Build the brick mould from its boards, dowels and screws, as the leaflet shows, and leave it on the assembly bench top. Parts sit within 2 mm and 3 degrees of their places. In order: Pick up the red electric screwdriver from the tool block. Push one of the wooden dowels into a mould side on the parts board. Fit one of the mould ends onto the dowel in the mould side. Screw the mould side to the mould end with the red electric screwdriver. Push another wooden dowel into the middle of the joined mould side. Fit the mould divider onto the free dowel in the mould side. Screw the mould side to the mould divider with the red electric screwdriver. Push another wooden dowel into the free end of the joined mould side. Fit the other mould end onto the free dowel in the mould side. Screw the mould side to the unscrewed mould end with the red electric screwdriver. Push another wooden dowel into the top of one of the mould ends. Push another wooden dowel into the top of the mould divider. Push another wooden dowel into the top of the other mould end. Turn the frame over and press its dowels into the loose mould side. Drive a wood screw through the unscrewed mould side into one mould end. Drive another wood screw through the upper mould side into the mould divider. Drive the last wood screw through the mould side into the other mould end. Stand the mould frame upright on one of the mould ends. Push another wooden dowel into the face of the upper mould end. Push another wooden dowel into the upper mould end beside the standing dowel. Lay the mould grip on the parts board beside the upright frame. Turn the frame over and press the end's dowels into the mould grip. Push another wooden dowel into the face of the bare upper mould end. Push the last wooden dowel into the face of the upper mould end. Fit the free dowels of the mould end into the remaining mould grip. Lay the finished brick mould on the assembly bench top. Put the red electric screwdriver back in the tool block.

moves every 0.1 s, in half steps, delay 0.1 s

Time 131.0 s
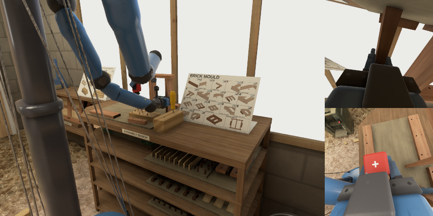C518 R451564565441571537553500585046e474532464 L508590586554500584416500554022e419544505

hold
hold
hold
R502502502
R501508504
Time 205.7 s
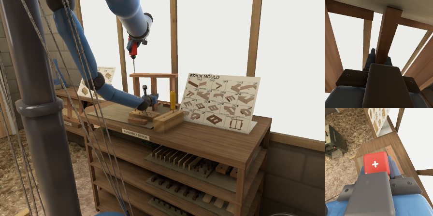C518 R445511605450569552572499570046e470487497 L482590602531500595405500531022e412546505

hold
hold
hold
R500552502
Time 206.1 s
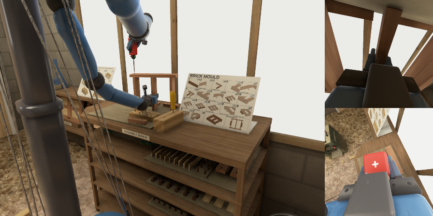C518 R445511605450569552572499570046e470487497 L482590602531500595405500531022e412546505

hold
hold
hold
R500554502
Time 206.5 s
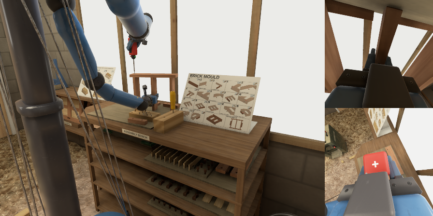C518 R445511605450569552572499570046e470487497 L482590602531500595405500531022e412546505

hold
hold
hold
hold
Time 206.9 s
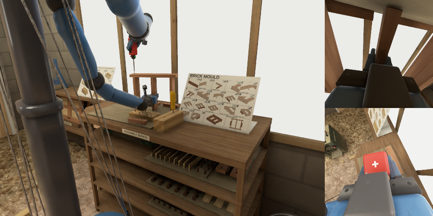C518 R445511605450569552572499570046e470487497 L482590602531500595405500531022e412546505

hold
R501554504
hold
hold
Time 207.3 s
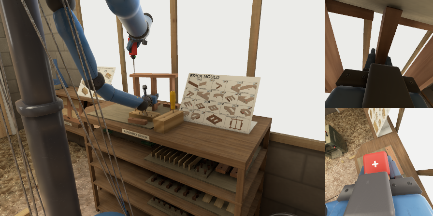C518 R445511605450569552572499570046e470487497 L482590602532500595405500532022e412546505

hold
R500556502
hold
hold
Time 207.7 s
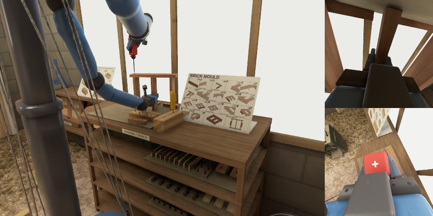C518 R445511605450569552572499570046e470487497 L482590602532500595405500532022e412546505

hold
hold
hold
hold
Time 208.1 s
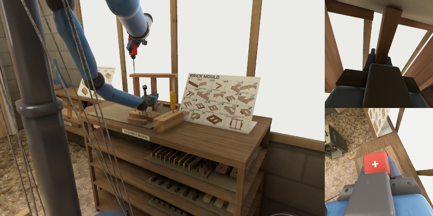C518 R445511605450569552572499570046e470487497 L482590602532500595405500532022e412546505

hold
hold
hold
hold
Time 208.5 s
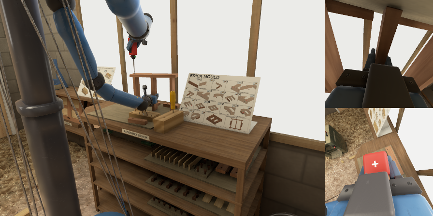C518 R445511605450569552572499570046e470487497 L482590602532500595405500532022e412546505

hold
hold
hold
hold
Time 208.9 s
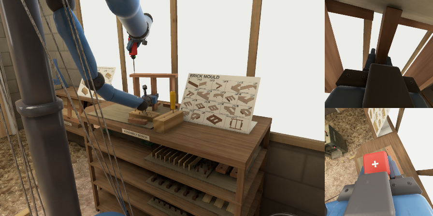C518 R445511605450569552572499570046e470487497 L482590602532500595405500532022e412546505

hold
hold
hold
hold
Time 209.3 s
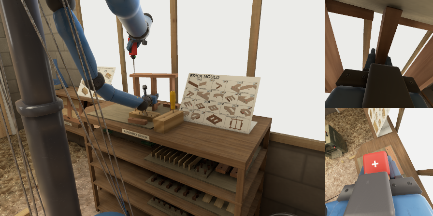C518 R445511605450569552572499570046e470487497 L482590602532500595405500532022e412546505

hold
hold
hold
hold
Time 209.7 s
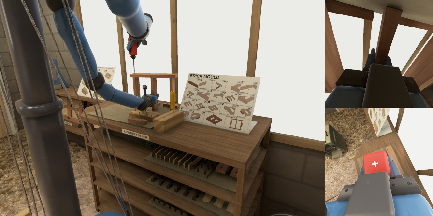C518 R445511605450569552572499570046e470487497 L482590602532500595405500532022e412546505

hold
hold
hold
hold
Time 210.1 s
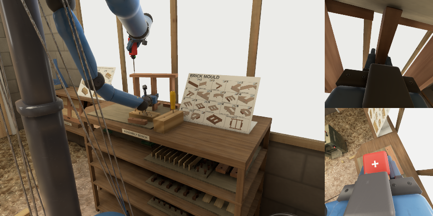C518 R445511605450569552572499570046e470487497 L482590602532500595405500532022e412546505

hold
hold
hold
hold
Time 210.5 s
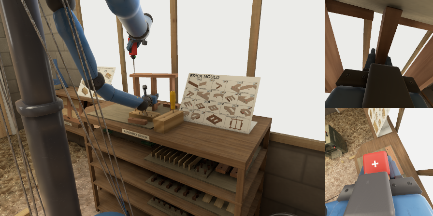C518 R445511605450569552572499570046e470487497 L482590602532500595405500532022e412546505

hold
hold
hold
hold
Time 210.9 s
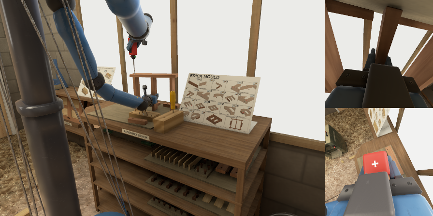C518 R445512605450569552572499570046e470487497 L482590602532500595405500532022e412546505

hold
hold
hold
hold
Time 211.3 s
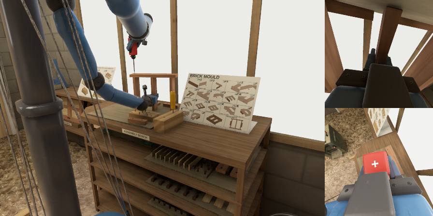C518 R445512605450569552572499570046e470487497 L482590602532500595405500532022e412546505

hold
hold
hold
hold
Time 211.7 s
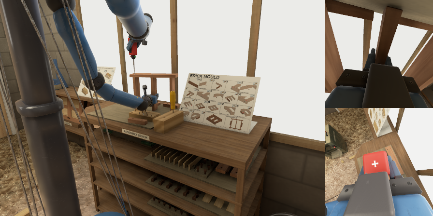C518 R445512605450569552572499570046e470487497 L482590602532500595405500532022e412546505

hold
hold
hold
hold
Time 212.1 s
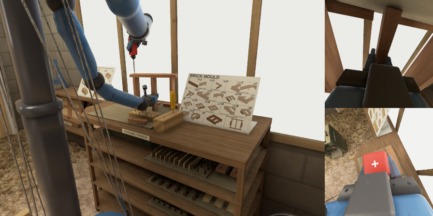C518 R445512605450569552572499570046e470487497 L482590602532500595405500532022e412546505

hold
hold
hold
hold
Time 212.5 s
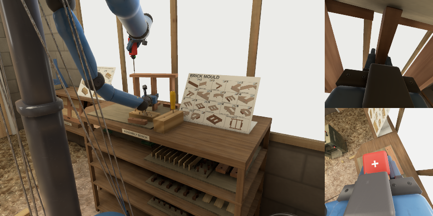C518 R445512605450569552572499570046e470487497 L482590602532500595405500532022e412546505

hold
hold
hold
hold
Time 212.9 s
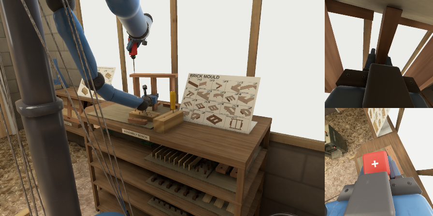C518 R445512605450569552572499570046e470487497 L482590602531500595405500531022e412546505

hold
hold
hold
hold
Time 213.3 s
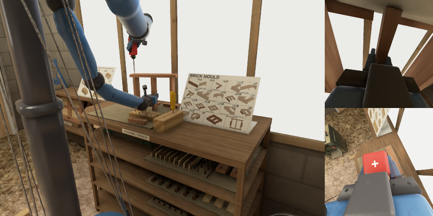C518 R445512605450569552572499570046e470487497 L482590602532500595405500532022e412546505

hold
hold
hold
hold
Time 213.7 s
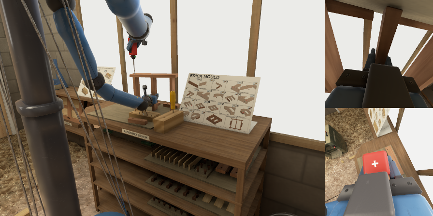C518 R445512605450569552572499570046e470487497 L482590602532500595405500532022e412546505

hold
hold
hold
hold
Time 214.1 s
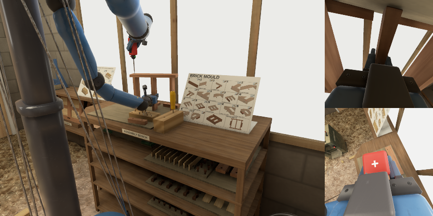C518 R445512605450569552572499570046e470487497 L482590602531500595405500531022e412546505

hold
hold
hold
hold
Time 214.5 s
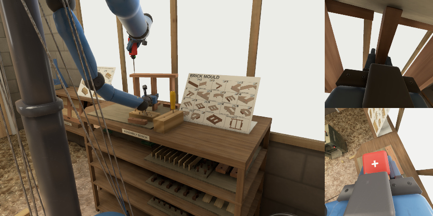C518 R445512605450569552572499570046e470487497 L482590602531500595405500531022e412546505

hold
hold
hold
hold
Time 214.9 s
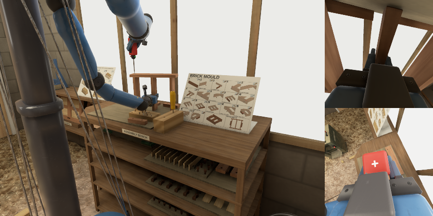C518 R445512605450569552572499570046e470487497 L482590602531500595405500531022e412546505

hold
hold
hold
hold
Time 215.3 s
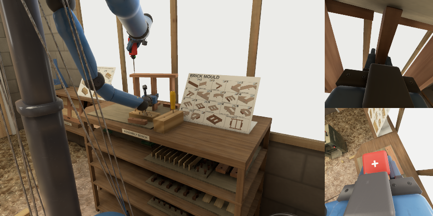C518 R445512605450569552572499570046e470487497 L482590602532500595405500532022e412546505

hold
hold
hold
hold
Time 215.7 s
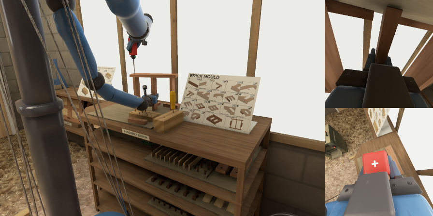C518 R445512605450569552572499570046e470487497 L482590602531500595405500531022e412546505

hold
hold
hold
hold
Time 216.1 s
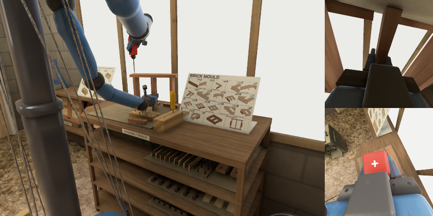C518 R445512605450569552572499570046e470487497 L482590602532500595405500532022e412546505

hold
R502550502
hold
hold
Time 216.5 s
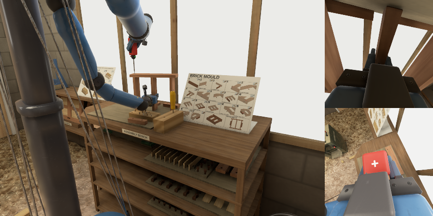C518 R445512605450569552572499570046e470487497 L482590602532500595405500532022e412546505

hold
hold
hold
hold
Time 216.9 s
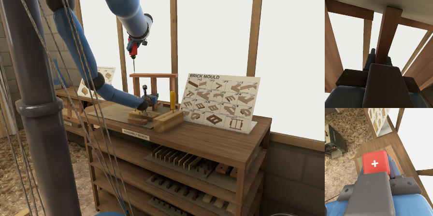C518 R445512605450569552572499570046e470487497 L482590602532500595405500532022e412546505

hold
hold
hold
hold
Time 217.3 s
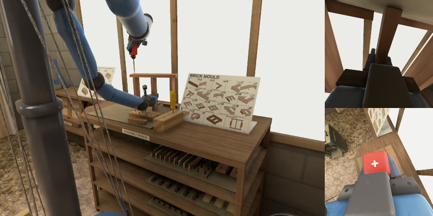C518 R445512605450569552572499570046e470487497 L482590602531500595405500531022e412546505

hold
hold
R500540502
R500530502
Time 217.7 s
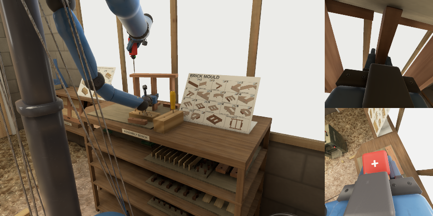C518 R445512605450569552572499570046e470487497 L482590602531500595405500531022e412546505

R500522502
R500512502
R500502502 L500502502
R500494500
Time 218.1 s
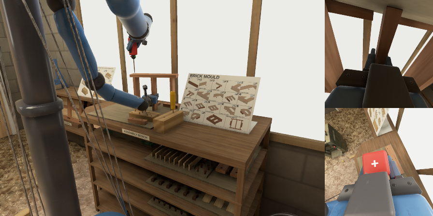C518 R445512605451570551572500569046e470487497 L482590602531500595405500531022e412546505

R500492500
hold
hold
hold
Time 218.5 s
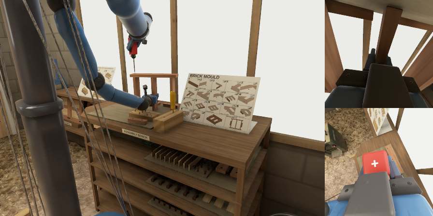C518 R445511605451571551572500569046e470486497 L482590602531500595405500531022e412546505

R500494498
R500492498
R504494499500500502500
R506496499501500506500
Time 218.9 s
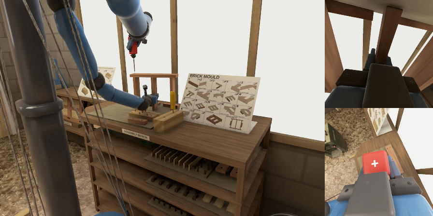C518 R445510605451571551572501569046e470486497 L482590602531500595405500531022e412546505

R508498500501500506500
R508500500499500504500
R504500499499500504500
R500502500
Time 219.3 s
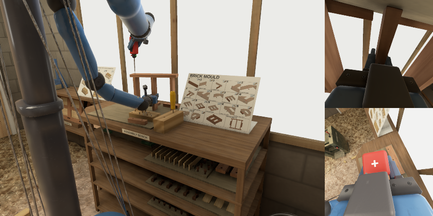C518 R446510605448569551572504569046e472486497 L482590602531500595405500531022e412546505

R500506500
R500504500
R500508498
R500512500
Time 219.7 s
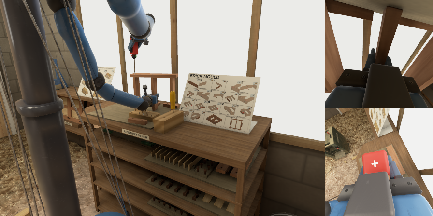C518 R446512605448568551572504569046e472486497 L482590602531500595405500531022e412546505

R500512500
R500514500
R500516500
hold
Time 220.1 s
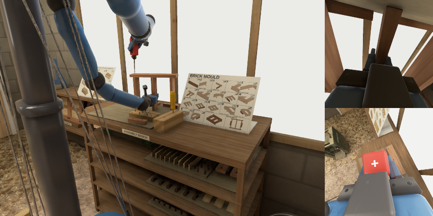C518 R446513605447568551572504569046e472486497 L482590602531500595405500531022e412546505

hold
hold
R500518500
hold
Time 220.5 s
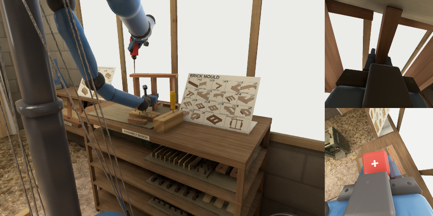C518 R446513605447568551572504570046e472486497 L482590602531500595405500531022e412546505

R500518502
R500518502
hold
R500520502
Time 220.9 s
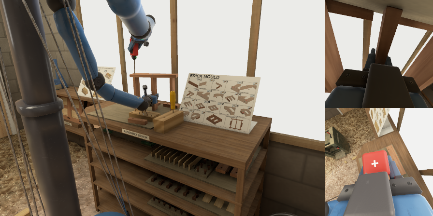C518 R446513605447568551572504570046e472486497 L482590602531500595405500531022e412546505

hold
hold
R500518502
hold
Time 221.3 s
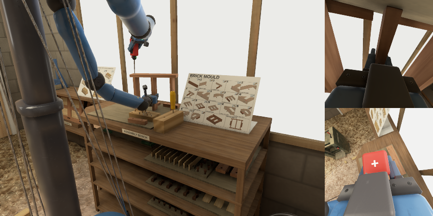C518 R446513605447568551571504570046e472486497 L482590602531500595405500531022e412546505

hold
hold
hold
hold
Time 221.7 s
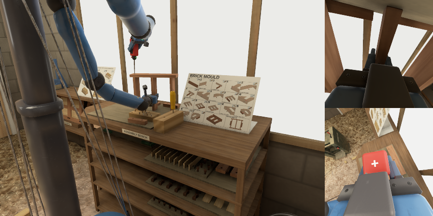C518 R446513605447568551571504570046e472486497 L482590602531500595405500531022e412546505

hold
hold
hold
R498518502499502496500
